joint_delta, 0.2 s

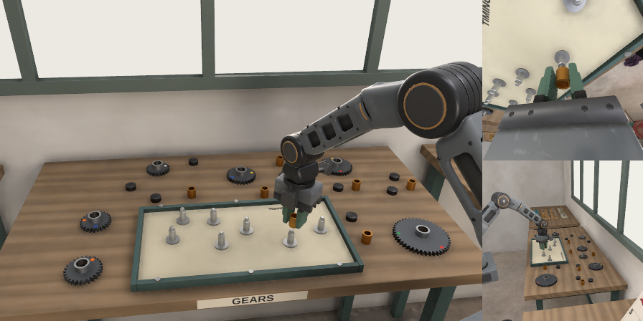R joints -10 39 94 0 47 71, 550 84 88, 0 0 -100, -88 -48 0, 23. Torso joints 535. Base. Camera -112 548 710, 78 -38 -51, -42 -91 2

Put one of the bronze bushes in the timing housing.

R498500501502500501477 B500500500
